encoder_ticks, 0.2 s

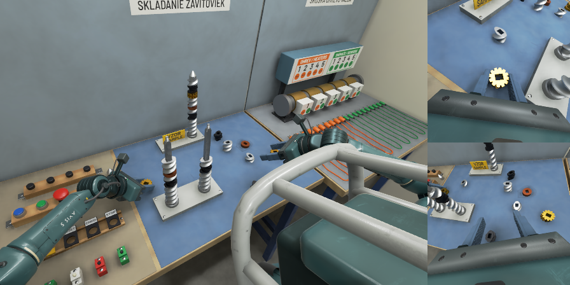R joints 139 88 -123 131 -97 55 25, 450 -292 145, 71 29 -64, 38 -93 0, 62. L joints 92 42 -102 84 -60 36 -36, 597 97 17, 34 -67 -66, -89 -46 1, 38. Torso joints 209. Base. Camera 61 175 651, 65 -41 -64, -48 -87 7
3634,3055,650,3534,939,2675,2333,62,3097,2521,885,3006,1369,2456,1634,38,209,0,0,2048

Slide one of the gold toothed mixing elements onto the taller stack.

3641,3051,657,3531,952,2685,2330,62,3142,2523,860,3015,1396,2462,1639,0,203,0,0,2048
